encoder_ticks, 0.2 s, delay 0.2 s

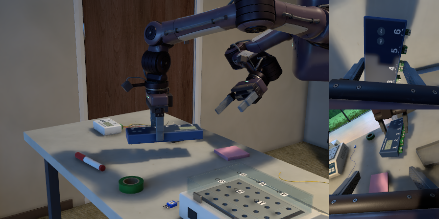R joints 59 8 -96 117 -7 -66 -82, 337 235 122, 56 67 -50, 61 -73 -30, 110. L joints 108 48 -122 81 -74 15 -37, 544 348 70, 0 0 -100, 38 -93 0, 80. Torso joints 671. Camera 288 1534 474, 19 -95 -27, -98 -19 0
2721,2142,951,3384,1963,1294,1110,110,3279,2593,655,2964,1210,2216,1632,80,671

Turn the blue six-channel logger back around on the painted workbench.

2723,2142,949,3384,1965,1294,1110,110,3282,2462,565,2812,1269,2327,1221,40,671
